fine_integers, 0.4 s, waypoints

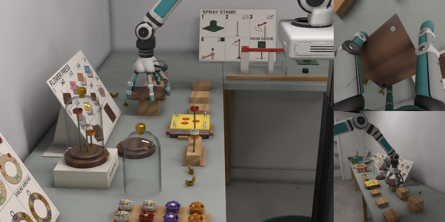R 677 -48 89, 0 0 -100, 100 0 0, 151, tips 0 -84 147, 100 -32 140, 48 68 148, -48 68 148, -105 -34 136. Base. Camera 409 1856 730, 9 -93 -35, -100 -9 -1
67673,-4765,8893,22223,22188,2,15085,0,-8405,14706,9991,-3241,13999,4836,6758,14793,-4844,6755,14802,-10452,-3404,13581,0,0,0

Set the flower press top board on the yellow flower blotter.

64425,-1319,11259,22215,22164,-9,13585,0,-7202,14915,9959,-3255,13950,4415,5891,14979,-4397,5907,14988,-9436,-3085,14241,0,-1,0
